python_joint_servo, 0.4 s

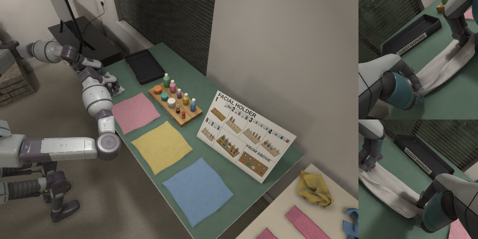R joints 105 28 -71 113 41 -90 66, 735 45 22, 1 -1 -100, 99 16 1, 0, tips 22 47 153, 31 64 154, 6 60 154. L joints 102 62 -67 120 55 -71 48, 724 237 20, 0 0 -100, -98 18 0, 0, tips 23 -56 152, 30 -80 153, 5 -67 154. Torso joints 280. Base. Camera 470 -1043 1054, 36 48 -80, 79 -61 -1
right.servo_j([1.836, 0.495, -1.246, 1.969, 0.710, -1.579, 1.145])
right.gripper.move(0.000)
right.move_thumb(0.022, 0.047, 0.153)
right.move_index(0.031, 0.064, 0.154)
right.move_middle(0.006, 0.060, 0.154)
left.servo_j([1.781, 1.084, -1.170, 2.095, 0.953, -1.235, 0.837])
left.gripper.move(0.000)
left.move_thumb(0.023, -0.056, 0.152)
left.move_index(0.030, -0.080, 0.153)
left.move_middle(0.005, -0.067, 0.154)
torso.move(0.280)
base.move(0.000, 0.000, 0.000)

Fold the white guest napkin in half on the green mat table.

right.servo_j([1.842, 0.494, -1.239, 1.970, 0.718, -1.589, 1.142])
right.move_thumb(0.025, 0.073, 0.143)
right.move_index(0.029, 0.049, 0.147)
right.move_middle(0.006, 0.053, 0.150)
left.servo_j([1.789, 1.084, -1.162, 2.095, 0.965, -1.246, 0.832])
left.move_thumb(0.024, -0.075, 0.143)
left.move_index(0.030, -0.072, 0.150)
left.move_middle(0.006, -0.059, 0.150)
